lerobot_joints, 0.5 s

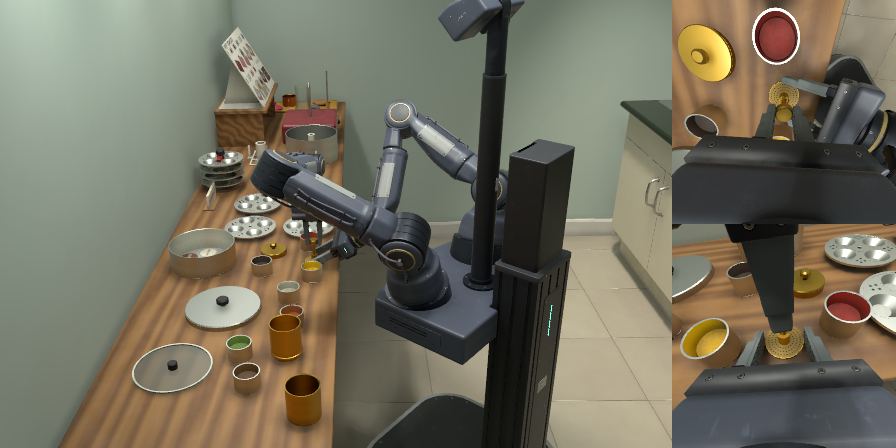R joints -13 67 25 122 16 -60 132, 439 121 17, 70 51 -50, 59 -80 0, 56. L joints 25 49 57 105 -63 73 -169, 443 125 71, 0 0 -100, -75 -66 0, 23. Torso joints 467. Base. Camera -790 1336 949, 62 -66 -43, -74 -67 -3
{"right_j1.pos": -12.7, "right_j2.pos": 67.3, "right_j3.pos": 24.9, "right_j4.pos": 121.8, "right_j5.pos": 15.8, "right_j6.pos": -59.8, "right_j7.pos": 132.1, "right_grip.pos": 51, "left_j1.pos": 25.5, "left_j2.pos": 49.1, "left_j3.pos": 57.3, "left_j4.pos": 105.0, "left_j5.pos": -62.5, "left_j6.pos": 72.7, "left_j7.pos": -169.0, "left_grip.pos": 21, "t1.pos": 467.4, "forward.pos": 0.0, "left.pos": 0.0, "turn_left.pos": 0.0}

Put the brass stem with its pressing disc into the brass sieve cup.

{"right_j1.pos": -12.6, "right_j2.pos": 67.2, "right_j3.pos": 24.9, "right_j4.pos": 121.8, "right_j5.pos": 15.7, "right_j6.pos": -59.5, "right_j7.pos": 132.0, "right_grip.pos": 41, "left_j1.pos": 24.6, "left_j2.pos": 48.3, "left_j3.pos": 55.9, "left_j4.pos": 105.0, "left_j5.pos": -61.7, "left_j6.pos": 71.7, "left_j7.pos": -161.7, "left_grip.pos": 30, "t1.pos": 467.4, "forward.pos": -0.2, "left.pos": 0.1, "turn_left.pos": 0.0}
